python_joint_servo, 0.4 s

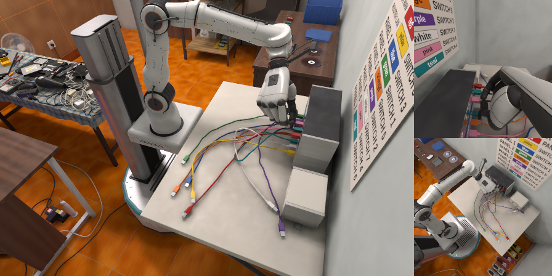R joints -10 5 100 -76 87 113, 639 -90 114, 49 -16 -86, -22 -97 5, 0, tips 20 56 154, 27 75 156, 9 63 89, -14 60 80, -31 59 73. Torso joints 309. Base. Camera 619 -734 698, -29 62 -73, 93 37 -5
arm.servo_j([-0.177, 0.082, 1.752, -1.335, 1.512, 1.968])
arm.gripper.move(0.000)
arm.move_thumb(0.020, 0.056, 0.154)
arm.move_index(0.027, 0.075, 0.156)
arm.move_middle(0.009, 0.063, 0.089)
arm.move_ring(-0.014, 0.060, 0.080)
arm.move_little(-0.031, 0.059, 0.073)
torso.move(0.309)
base.move(0.000, 0.000, 0.000)

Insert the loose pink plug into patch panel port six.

arm.servo_j([-0.178, 0.085, 1.746, -1.340, 1.510, 1.962])
arm.move_thumb(0.025, 0.056, 0.152)
arm.move_index(0.027, 0.077, 0.154)
arm.move_middle(0.009, 0.060, 0.095)
arm.move_ring(-0.014, 0.058, 0.088)
arm.move_little(-0.030, 0.057, 0.079)
